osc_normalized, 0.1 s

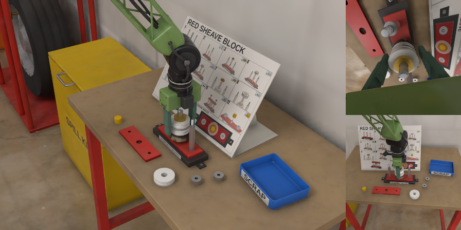R 916 -66 68, 0 0 -100, 98 21 1, 72. Base. Camera 521 -1070 857, 29 77 -57, 94 -34 1

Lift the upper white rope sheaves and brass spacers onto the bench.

[0.000, 0.000, 0.000, 0.000, 0.000, 0.000, 0.38, 0.000, 0.000, 0.000]
